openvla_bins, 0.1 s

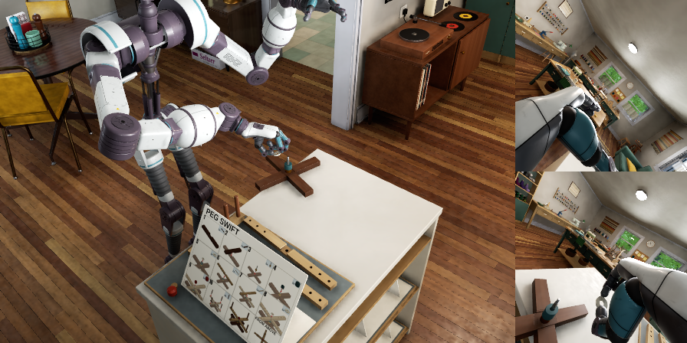R 78 -66 1891, 41 77 48, 88 -20 -44, 11, tips 24 36 133, 27 78 136, 8 55 81. L 262 -608 1922, 3 73 -69, -100 7 4, 119, tips 21 13 152, 30 -130 154, 6 -130 154. Base. Camera 1329, -6 -77 -64

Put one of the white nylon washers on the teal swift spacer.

137 127 145 133 118 140 15 128 128 128 128 128 128 128 128 128 128 128 128 128 128 128 255 128 128 128 128 128 128 128 128 128 128 128 128
